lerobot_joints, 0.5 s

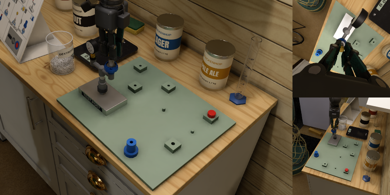R joints 150 -12 -24 98 25 -61 54, 737 -324 232, -1 1 -100, 99 13 -1, 14. Torso joints 594. Camera 123 -903 827, 60 43 -68, 63 -77 6
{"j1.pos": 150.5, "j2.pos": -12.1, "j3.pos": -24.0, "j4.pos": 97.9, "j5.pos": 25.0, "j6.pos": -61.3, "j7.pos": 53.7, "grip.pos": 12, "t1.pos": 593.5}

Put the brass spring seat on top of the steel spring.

{"j1.pos": 149.9, "j2.pos": -12.0, "j3.pos": -23.8, "j4.pos": 98.5, "j5.pos": 25.2, "j6.pos": -60.1, "j7.pos": 53.5, "grip.pos": 9, "t1.pos": 593.6}
